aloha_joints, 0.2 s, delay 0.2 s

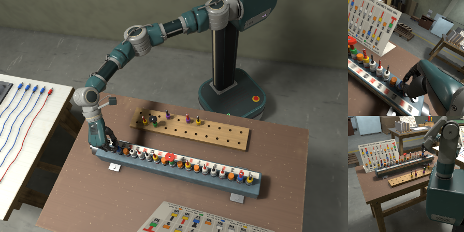R joints 89 105 -81 49 114 -64 -21, 287 -789 932, 21 21 -96, 81 -58 5, 0, tips 18 38 122, 16 56 125, 7 45 63, -10 43 56, -22 42 51. Torso joints 574. Base. Camera 808 -673 1874, -47 13 -87, 49 86 -13
[1.554, 1.827, -1.408, 0.849, 1.989, -1.123, -0.368, 0.00, 0.018, 0.038, 0.122, 0.016, 0.056, 0.125, 0.007, 0.045, 0.063, -0.010, 0.043, 0.056, -0.022, 0.042, 0.051, 0.574, 0.000, 0.000, 0.000]

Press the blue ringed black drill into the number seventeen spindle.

[1.564, 1.828, -1.460, 0.848, 2.023, -1.096, -0.385, 0.00, 0.021, 0.060, 0.112, 0.021, 0.034, 0.114, 0.007, 0.045, 0.062, -0.010, 0.043, 0.056, -0.021, 0.041, 0.051, 0.573, 0.000, 0.000, 0.000]
